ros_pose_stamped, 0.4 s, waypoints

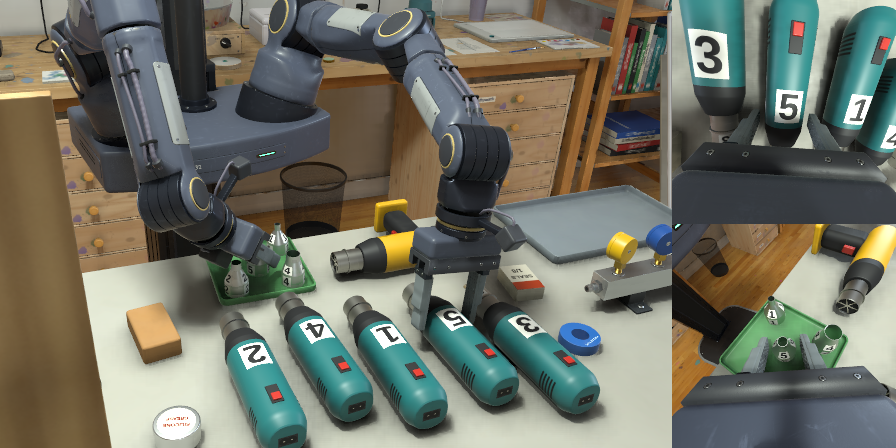R 441 -84 34, -30 65 -69, 91 43 0, 45. L 710 59 41, 10 -16 -98, -13 -98 14, 69. Camera 1245 -460 574, -74 47 -48, 52 85 4
right_pose: {position: {x: 0.4412, y: -0.0839, z: 0.0345}, orientation: {x: -0.493, y: -0.777, z: -0.210, w: 0.329}}
right_gripper: {position: 0.0445}
left_pose: {position: {x: 0.7102, y: 0.0594, z: 0.0414}, orientation: {x: 0.994, y: -0.061, z: 0.056, w: 0.075}}
left_gripper: {position: 0.0686}

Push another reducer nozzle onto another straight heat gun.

right_pose: {position: {x: 0.4410, y: -0.0837, z: 0.0264}, orientation: {x: -0.493, y: -0.778, z: -0.211, w: 0.328}}
right_gripper: {position: 0.0195}
left_pose: {position: {x: 0.7093, y: 0.0573, z: 0.0270}, orientation: {x: 0.993, y: -0.063, z: 0.059, w: 0.075}}
left_gripper: {position: 0.0397}
